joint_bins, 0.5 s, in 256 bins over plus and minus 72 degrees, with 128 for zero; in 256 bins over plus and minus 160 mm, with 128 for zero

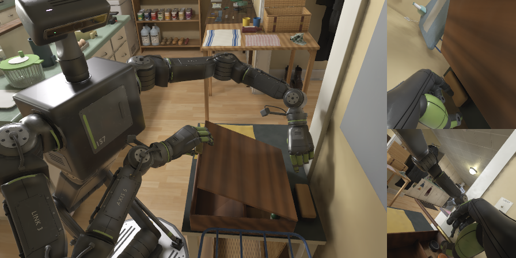R joints 64 27 -84 135 11 -41 58, 311 139 228, 23 62 -75, 27 70 67, 32, tips 15 23 125, 21 70 125, 4 70 125, -12 71 122, -28 73 109. L joints 77 56 -85 69 117 -55 -76, 578 330 102, 22 5 -97, -30 95 -2, 20, tips 15 -23 124, 15 -72 125, 6 -44 74, -10 -40 66, -21 -39 59. Torso joints 422. Base. Camera 636 -388 761, -43 67 -60, 86 51 -5

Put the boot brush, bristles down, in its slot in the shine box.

127 128 128 128 127 128 128 79 128 128 128 128 128 128 128 128 128 128 128 128 128 128 128 127 100 125 102 122 133 143 52 128 128 128 128 128 128 128 128 128 128 128 128 128 128 128 129 128 128 128
